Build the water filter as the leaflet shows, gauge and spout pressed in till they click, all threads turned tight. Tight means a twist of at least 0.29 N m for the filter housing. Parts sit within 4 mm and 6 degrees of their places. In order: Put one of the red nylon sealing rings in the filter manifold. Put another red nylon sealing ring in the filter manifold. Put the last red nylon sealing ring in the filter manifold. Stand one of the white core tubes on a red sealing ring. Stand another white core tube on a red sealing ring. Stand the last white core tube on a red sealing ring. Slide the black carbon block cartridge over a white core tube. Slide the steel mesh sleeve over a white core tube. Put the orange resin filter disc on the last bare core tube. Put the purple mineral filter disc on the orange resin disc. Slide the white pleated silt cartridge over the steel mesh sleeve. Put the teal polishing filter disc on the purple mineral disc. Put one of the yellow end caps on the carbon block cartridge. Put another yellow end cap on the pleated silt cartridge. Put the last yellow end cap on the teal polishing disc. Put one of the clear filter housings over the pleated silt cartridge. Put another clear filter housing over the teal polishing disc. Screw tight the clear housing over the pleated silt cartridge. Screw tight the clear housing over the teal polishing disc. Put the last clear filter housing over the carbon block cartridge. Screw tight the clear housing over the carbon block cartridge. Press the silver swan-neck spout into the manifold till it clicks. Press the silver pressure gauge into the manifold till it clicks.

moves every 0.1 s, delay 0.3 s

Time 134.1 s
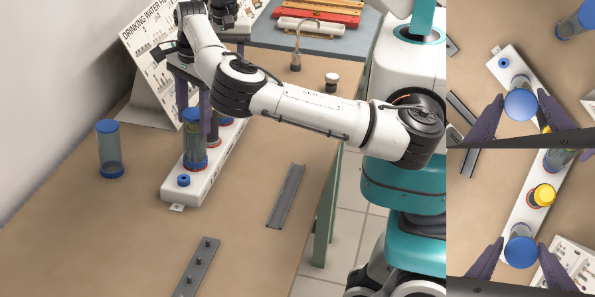C534 R502702616499600500400499503065e569635651 L485702566500600500432500574066e507638494

L500500500
hold
hold
hold
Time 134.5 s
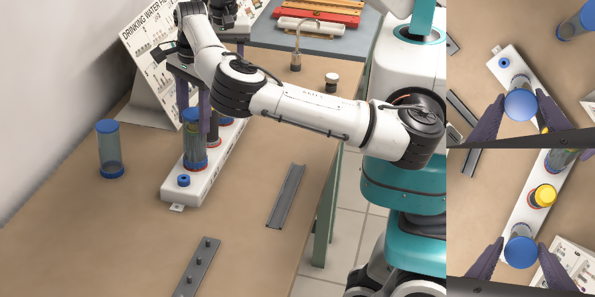C534 R502702616500600500400500502065e569635651 L485702566500600500432500573056e507638494

R501500500500504500500 L500500500500504500500
R501500500500523500500 L500500500500523500500
R501500500500543500500 L500500500500543500500
R501500500500553500500e501492498 L501500500500552500500
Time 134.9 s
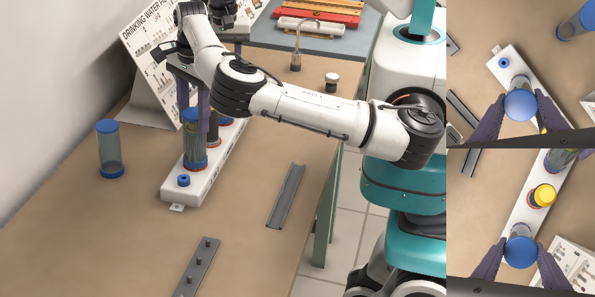C534 R502702616500600500400500503055e569635651 L485702566500600500433500574055e507638494

R501500500500555500500 L501500500500554500500
R501500500500555500500 L501500499500554500500
R500500500500554500500 L501500499500554500500
R500500500500554500500 L501500499500554500500
